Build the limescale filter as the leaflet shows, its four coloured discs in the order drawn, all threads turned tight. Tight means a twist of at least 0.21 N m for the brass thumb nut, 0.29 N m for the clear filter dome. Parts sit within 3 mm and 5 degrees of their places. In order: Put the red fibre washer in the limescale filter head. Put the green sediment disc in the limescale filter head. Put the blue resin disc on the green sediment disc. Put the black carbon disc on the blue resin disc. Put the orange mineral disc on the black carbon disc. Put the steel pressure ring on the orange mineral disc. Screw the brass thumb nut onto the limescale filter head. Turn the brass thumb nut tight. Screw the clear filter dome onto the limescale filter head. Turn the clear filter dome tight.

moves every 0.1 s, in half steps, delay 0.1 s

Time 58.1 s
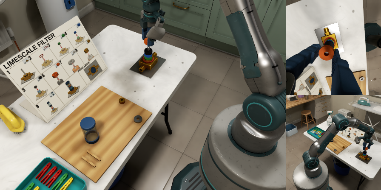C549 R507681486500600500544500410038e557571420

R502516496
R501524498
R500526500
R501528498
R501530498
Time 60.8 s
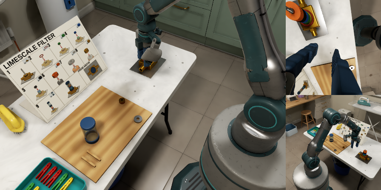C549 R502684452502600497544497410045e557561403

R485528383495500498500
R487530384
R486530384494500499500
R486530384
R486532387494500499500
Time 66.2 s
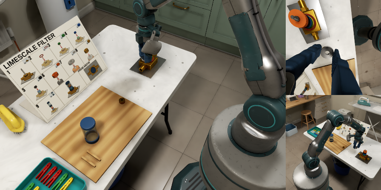C549 R504682462504599490544489411036e555566411

R515482610
R511502578
R506518539
R502516512
hold
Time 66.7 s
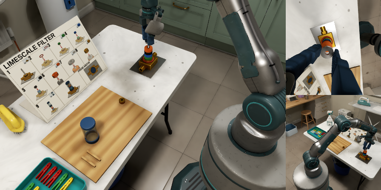C549 R507681486505599490544489411036e555575424

hold
hold
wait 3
R500498496
hold
hold
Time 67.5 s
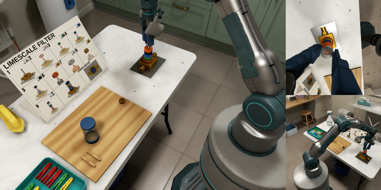C549 R507682486504599490544489411036e555575424

hold
R501504498
R501512498
R501516498
R501516498
R501516498
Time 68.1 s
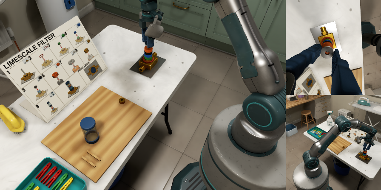C549 R507684486505599490544489411036e554576424

R501514498
R501514498
R501512498
R501506498
hold
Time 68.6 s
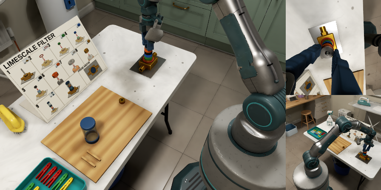C549 R507689486505599490544489411036e554578426

hold
R501500498500500500510
hold
hold
hold
hold
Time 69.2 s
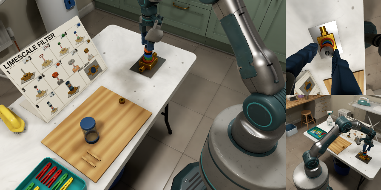C549 R507689486504599490544490411046e554578426

hold
R502484496
R498468488500498500500
R486458460502490501500
R470462431504478502496
R460482409504468502500
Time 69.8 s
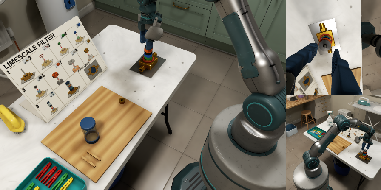C549 R505683481504600492549490413046e554574422

R454508399504462502500
R452522395503460502500
R453524395502462504500
R454524395502462504500
R455524396503462506500
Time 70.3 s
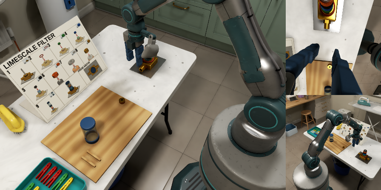C549 R492687453504600497576495436042e550567407

R453526396502462506500
R454530400501462504500
R459546411500466504500
R468558426500474504500
R483552457499486503500
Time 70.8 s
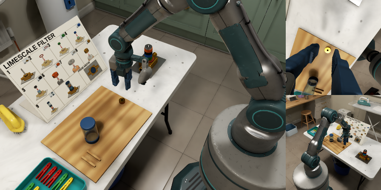C549 R479697426501600501594499465042e542566395

R494538483
R501518497
hold
hold
R502498499
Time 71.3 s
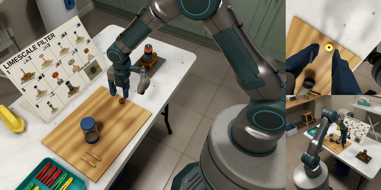C549 R478704422500600500595500469042e536570394

hold
hold
R504496501
R505496503
hold
hold
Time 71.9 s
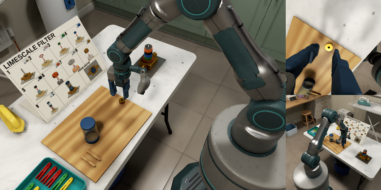C549 R478704423500600500595500469042e537570394

R502498499
hold
R502506499
R501520502
R501536502
R501544502
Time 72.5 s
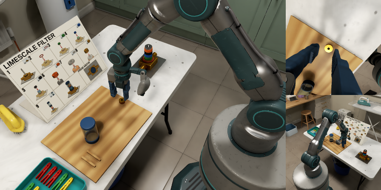C549 R478707423500600500595500469042e535571395

R501540502
R499526503
R500514500
hold
R502502499
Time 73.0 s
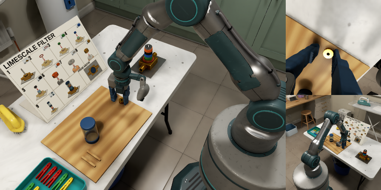C549 R477716423500600500595500469042e531577397

hold
hold
R502502499500500500478
hold
hold
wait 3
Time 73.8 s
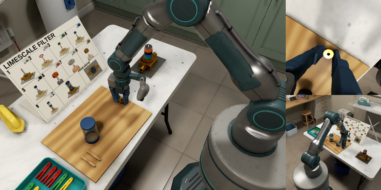C549 R477716423501600500595500469027e531577397

hold
R502502499501500502490
hold
hold
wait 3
R503484501
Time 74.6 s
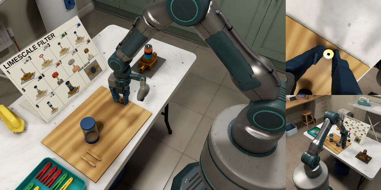C549 R477716423500600500595500469027e531577397

R504462507500498500500
R516434530500492500500
R529420558498484501500
R542426583498476501500
R548440597500468500500
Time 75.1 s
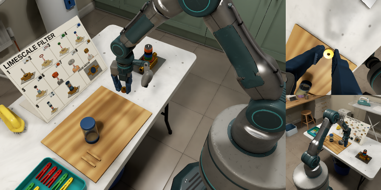C549 R481702432499600499597501478027e538570398

R550448604502466500500
R550450606502468500500
R551452607502468498500
R551452606502468498500
R550452605502468500500
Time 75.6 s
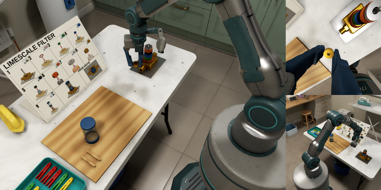C549 R494688461500600499600500509027e550567408

R550452605502468500500
R548460604502466500500
R544474598502466500500
R533498567501478498500
R519516533
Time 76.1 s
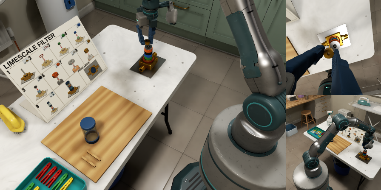C549 R507679489499600499592501539027e557571420

R506514511
hold
hold
hold
hold
hold
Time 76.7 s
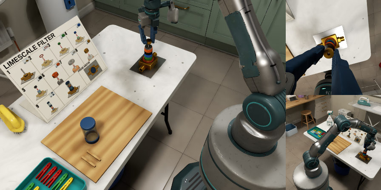C549 R508681492501600500592500540027e557573423

R500498496
hold
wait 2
R501498498
R501502498
R501506498
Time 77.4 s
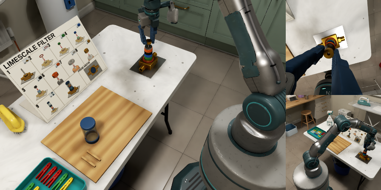C549 R508682492500600500592500540027e557573423

R501508498
R501510498
R501510498
R501508498501500503500
R501506498
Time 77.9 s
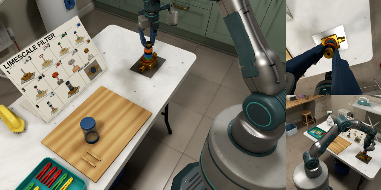C549 R508685492500600500592500540027e556575424

R501502498
R501500498
R501500498500500500500
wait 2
R503500493500546500500
R503498488500592500500
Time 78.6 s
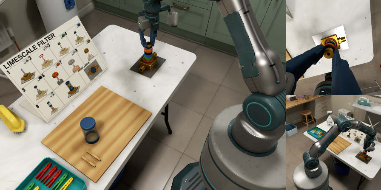C549 R508686492500600500592500540027e557575424

R500498485500610500500
R499498486498610500500
R496498486498608500500
R493498488498608501500
R491498489499608498500
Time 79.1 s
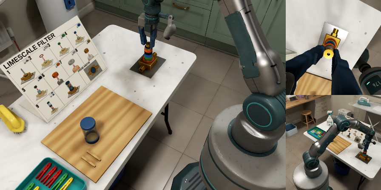C549 R508686489500600501585500447027e557573422

R489498491499608499500
R487498494499610502500
R487498495499610502500
R486498498500608502500
R488498501500608502500
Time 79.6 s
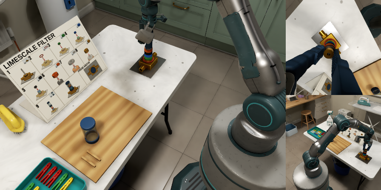C549 R505686487501600500496500400027e555574422

R488498503500608500500
R490498507500608500500
R492498509501610502500
R494498510503610500500
R496498512503608499500
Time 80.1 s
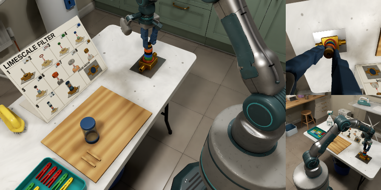C549 R502686489500600499412500453027e553576423

R499498512502608499500
R501498512502608498500
R504498512502608498500
R508498510501608497500
R510498508502608499500
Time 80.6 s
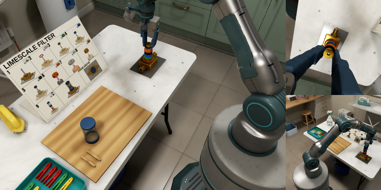C549 R502686492500600500415500552027e553577425

R511498506501610499500
R512498504499610497500
R513498501499608497500
R513498498500608498500
R512498496500610498500
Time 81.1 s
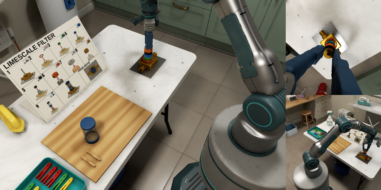C549 R505686494500600500502500600027e555577426

R511498493500602498500
R506498495500562500500
R502498496500522500500
hold
hold
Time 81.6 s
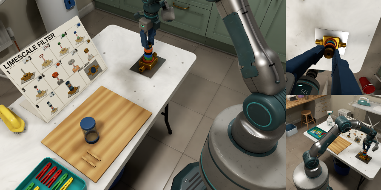C549 R507686493500600500566500575027e556576425

R501498499500498500510
R501498499500498500508
hold
R500498497
R500498497500498500500
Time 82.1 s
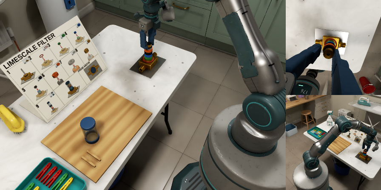C549 R507686493500600500566500575036e556576425

R501496502505490496500
R501496504508474493500
R497496505507438496500
R489496506503404500500
R486496503501390502500
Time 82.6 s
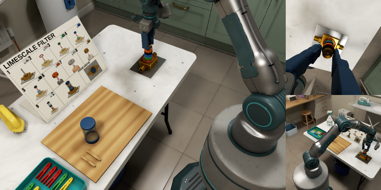C549 R507686494502600504545495589035e555576424

R485498498501388502500
R483498493500388502500
R485498492500388500500
R487496489502388501500
R488496485501388503500
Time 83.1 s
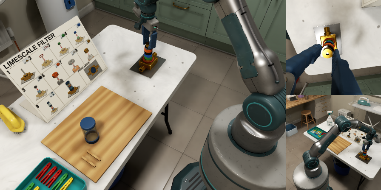C549 R502686494497600504435495576035e554576424

R491496483500386503500
R496498483498386501500
R499498481500388500500
R503498481500388502500
R507496481500388502500
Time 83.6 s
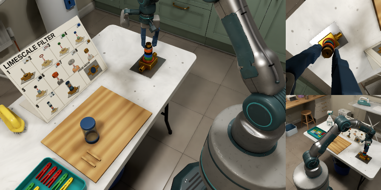C549 R500686489495600499402495479035e554576423

R511498484500388500500
R512498486500388500500
R515498489497388500500
R517496493498388501500
R518498496500388500500
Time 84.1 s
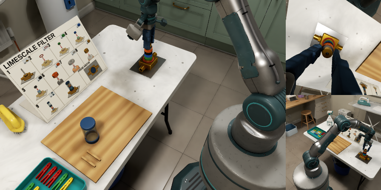C549 R503686486498600495472495404035e555575423

R518498498500388500500
R518498502500388500500
R517498506500388500500
R514498509500388500500
R510498513500388500500
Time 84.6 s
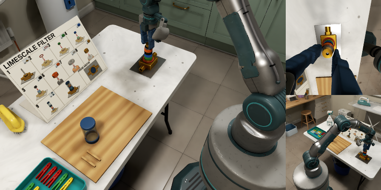C549 R508686487503600496563495423035e555574423

R507498515500388500500
R506498515503388501500
R502496514502394501500
R496496508502420500500
R494498503500450500485
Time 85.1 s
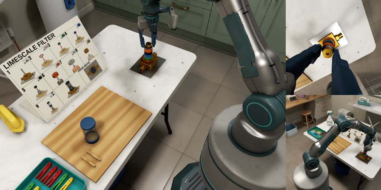C549 R509686491505600501597495524035e556575424

R494498500500476500500
hold
hold
hold
hold
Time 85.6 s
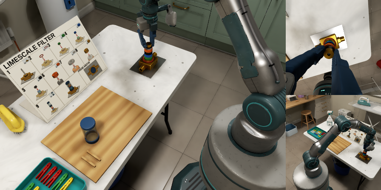C549 R508686492505600502592495540026e555575424

R501496498500500500491
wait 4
R503496499
hold
hold
R503494493500546500500
R503494488500592500500
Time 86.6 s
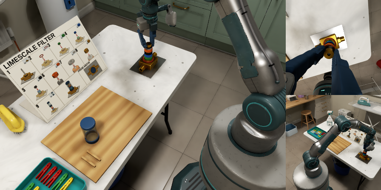C549 R508686492505600502593495536025e555575424

R501494486500608500500
R498494486500608500500
R496494487500608500500
R493494488499610498500
R491494489499610498500
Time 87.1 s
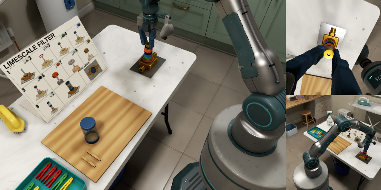C549 R507686488504600497579495438025e555575423

R488494492500608500500
R487496494500608500500
R488496498500608500500
R488496500500608500500
R488496503500610500500
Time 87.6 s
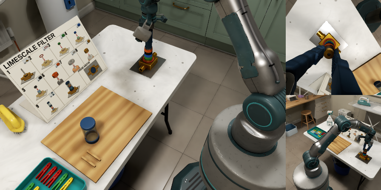C549 R505686487500600495486495401025e555575424

R489496505502610499500
R490496507503608501500
R492496509501608502500
R494496511502608501500
R496496512502608501500
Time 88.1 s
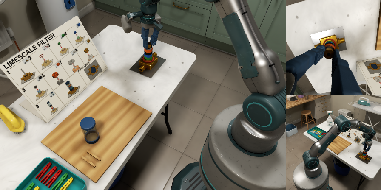C549 R502686489495600497408495462025e555575424

R499496512500608500500
R503496512500610498500
R506496511502610498500
R508496510502608499500
R511496509502608499500
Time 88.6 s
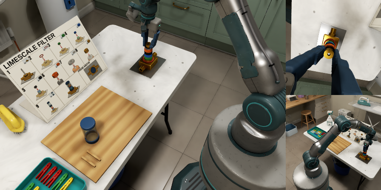C549 R502686492496600502421495561025e555575424

R513496507501608499500
R514496504501608498500
R515496501501610498500
R514496498500610498500
R514496495500608498500
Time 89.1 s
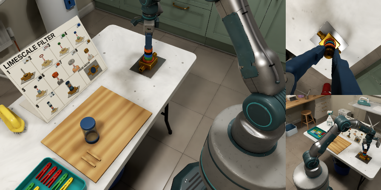C549 R505686494499600505502495600025e555575423

R513496494499600498500
R509496495499562498500
R505496496499522498500
hold
hold
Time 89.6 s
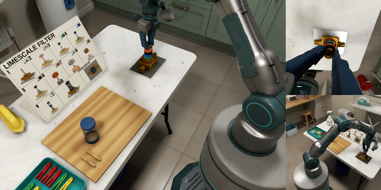C549 R507686493503600504566495575025e555575424

R501496499500500500510
hold
hold
hold
R501498499500496500500
R501498501500488500500
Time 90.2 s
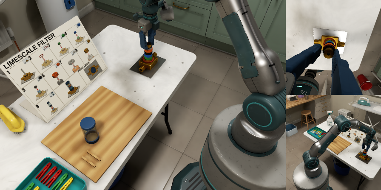C549 R507686493503600504566495575035e555575424

R501498504500474500500
R497498505500438500500
R489496506500404500500
R486496503501390502500
R485498498501388502500
